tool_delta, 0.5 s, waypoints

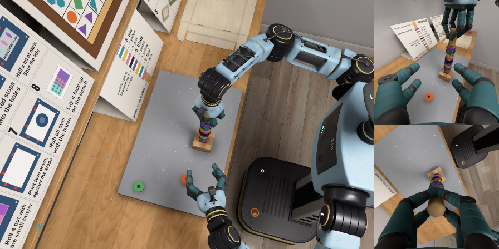R 81 975 424, 0 100 0, 73 0 -68, 0, tips 19 -6 129, 19 7 129, -19 8 129, -19 -9 130. L 61 990 234, -22 37 90, 97 0 24, 63, tips 19 40 131, 19 -39 131, -19 -39 131, -19 40 131. Base. Camera 1264, 1 93 38, 100 -1 0

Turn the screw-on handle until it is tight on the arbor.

R500500501501501645500t499501500i500498499m500496499r500504498 L500501501500500500501t500500500i500500500m500500500r500502500 B500500500
